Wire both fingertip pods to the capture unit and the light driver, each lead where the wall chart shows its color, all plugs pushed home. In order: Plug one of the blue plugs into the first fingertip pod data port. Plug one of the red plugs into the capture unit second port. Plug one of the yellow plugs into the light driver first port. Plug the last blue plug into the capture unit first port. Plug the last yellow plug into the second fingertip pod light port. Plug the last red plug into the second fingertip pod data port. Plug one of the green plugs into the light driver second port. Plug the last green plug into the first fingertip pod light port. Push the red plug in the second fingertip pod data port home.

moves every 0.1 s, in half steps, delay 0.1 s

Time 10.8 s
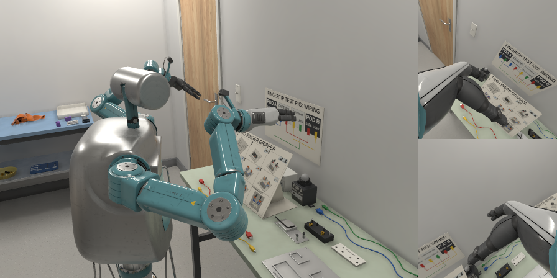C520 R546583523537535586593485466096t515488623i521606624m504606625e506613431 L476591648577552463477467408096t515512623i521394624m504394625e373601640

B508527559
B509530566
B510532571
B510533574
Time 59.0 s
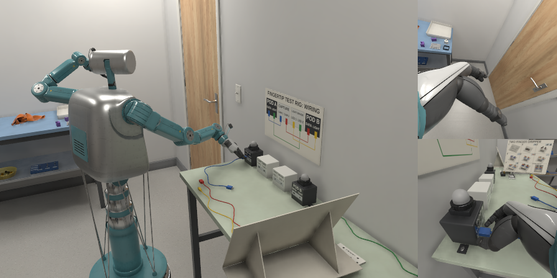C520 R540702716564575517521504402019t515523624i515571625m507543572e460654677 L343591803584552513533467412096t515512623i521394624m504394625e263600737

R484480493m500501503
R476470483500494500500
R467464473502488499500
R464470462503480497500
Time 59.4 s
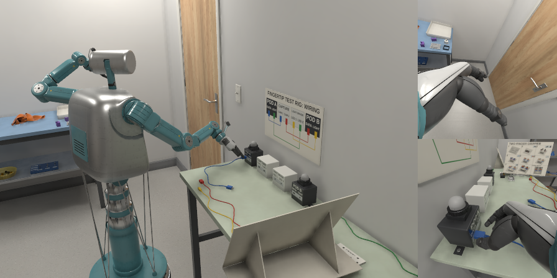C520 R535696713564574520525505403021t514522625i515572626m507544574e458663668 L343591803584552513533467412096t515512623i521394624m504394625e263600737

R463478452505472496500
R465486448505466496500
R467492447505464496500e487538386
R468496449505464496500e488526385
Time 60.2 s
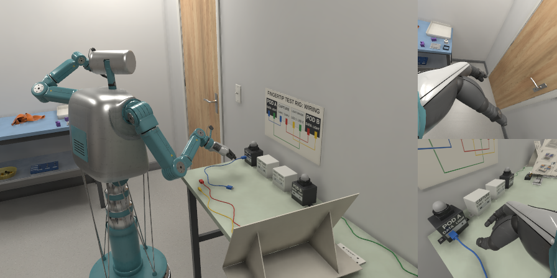C520 R520692693548568555570508429021t514522625i515572626m507544574e450676621 L343591802585552513533467412096t515512623i521394624m504394625e263601737

R471502452505464496500e486470385
R471502452505464496500e487456384
R471502452505464496500e488444388
R471502452507464496500e490432394
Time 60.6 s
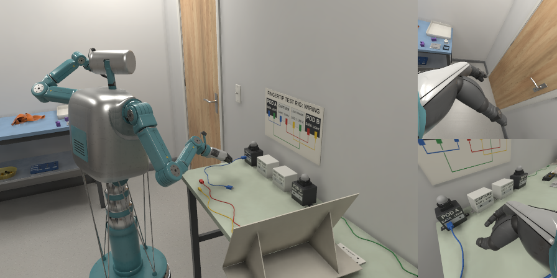C520 R513692683533565568586508450021t514522625i515572626m507544574e447667596 L343591802585552513533467412096t515512623i521394624m504394625e263600737

R471504452507464496500e490424402
R472504453505464496500e490420415
R472502453505464496500e490418428
R470502455506464495500e486422439
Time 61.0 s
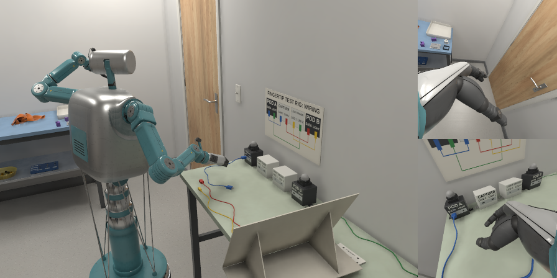C520 R506693673515561577597507476021t514522625i515572626m507544574e444650577 L343591802585552513533467412096t515512623i521394624m504394625e263600737

R470502455507464496500e483432452
R470504455506464498500
R472504456505464496500
R472502456505464496500
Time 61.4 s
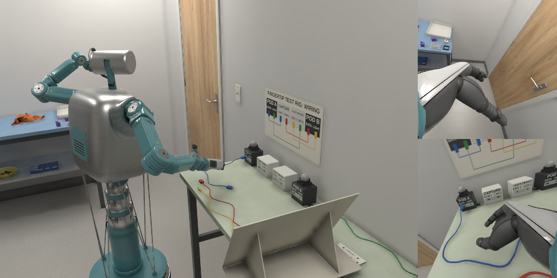C520 R498693664495558581600504503021t514522625i515572626m507544574e441636568 L343591802585552513533467412096t515512623i521394624m504394625e263601737

R472502456505464496500
R472506456506464495500
R470510457506468498500
R471518459504476499500
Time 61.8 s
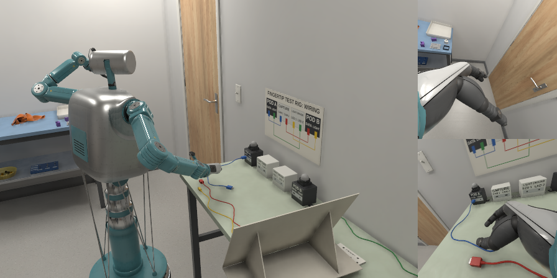C520 R491694654476555580596501528021t514522625i515572626m507544574e439630565 L343591802585552513533467412096t515512623i521394624m504394625e263601737

R474526465502484499500
R479530471502492499500
R485528479
R491518489
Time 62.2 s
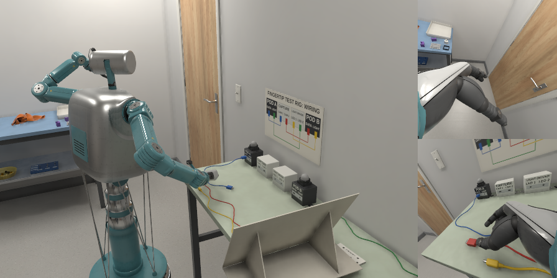C520 R486700648471554579594500535021t514522625i515572626m507544574e435632565 L343591802585552513533467412096t515512623i521394624m504394625e263601737

R496508495
hold
R500502500
hold
R500500500
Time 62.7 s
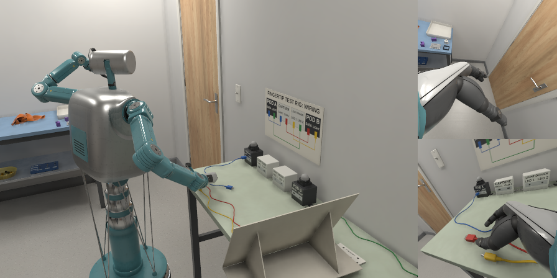C520 R486701647470554579594500535021t514522625i515572626m507544574e435632565 L343591802584552513533467412096t515512623i521394624m504394625e263601737

hold
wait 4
R494506515500498500500
R490516529t501502500i500497500
R487526541500498500500t501506499i501493499m500500499
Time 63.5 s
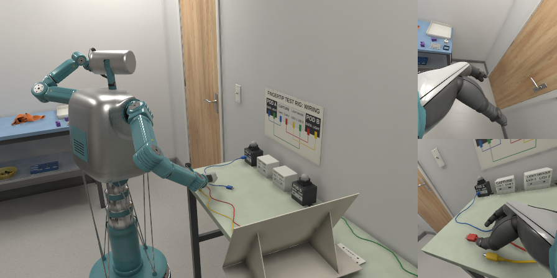C520 R485703650470554578593500536020t515523625i515572626m507544574e436634566 L343591802584552513533467412096t515512623i521394624m504394625e263601737

R484532547t501503500i500496500m499500500
R486530540t500501500
R489524527
R494514515
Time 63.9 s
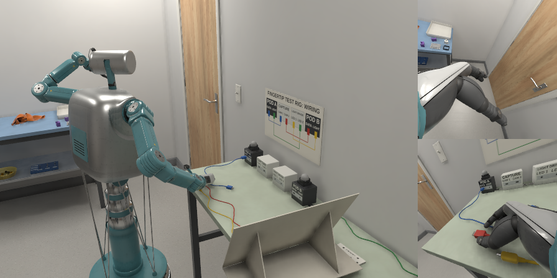C520 R482709658469554578593500537015t515526624i515568626m506544574e437641569 L343591803584552513533467412096t515512623i521394624m504394625e263601737

R498506507i500500499
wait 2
R500502500t499503500i500497500
Rt499505500
Ri500496500
